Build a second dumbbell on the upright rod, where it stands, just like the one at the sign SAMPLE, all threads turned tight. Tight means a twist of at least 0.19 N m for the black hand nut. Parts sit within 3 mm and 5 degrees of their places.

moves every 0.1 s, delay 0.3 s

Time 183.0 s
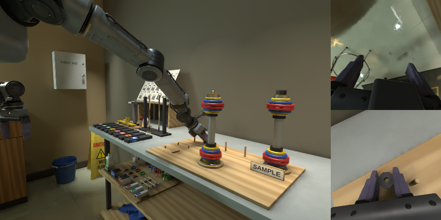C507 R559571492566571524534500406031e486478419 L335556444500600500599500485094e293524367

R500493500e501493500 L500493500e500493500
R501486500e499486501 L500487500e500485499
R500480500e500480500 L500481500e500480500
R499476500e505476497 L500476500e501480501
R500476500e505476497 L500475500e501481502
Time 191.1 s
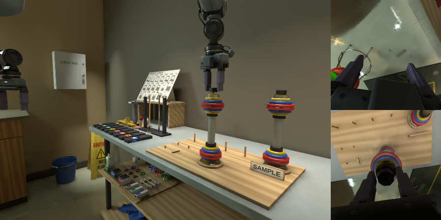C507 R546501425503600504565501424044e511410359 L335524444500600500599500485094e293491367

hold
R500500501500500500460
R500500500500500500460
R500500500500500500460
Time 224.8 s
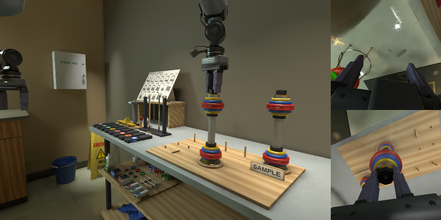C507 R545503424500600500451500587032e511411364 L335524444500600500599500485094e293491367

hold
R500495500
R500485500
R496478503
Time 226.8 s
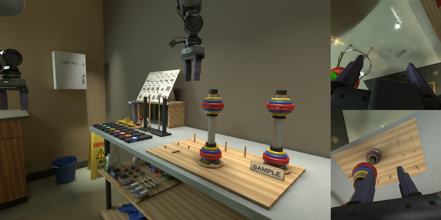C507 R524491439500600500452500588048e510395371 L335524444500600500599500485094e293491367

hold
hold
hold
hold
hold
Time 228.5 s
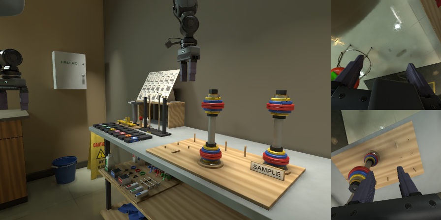C507 R522491440500600500452500588048e509393374 L335524444500600500599500485094e293491367

done
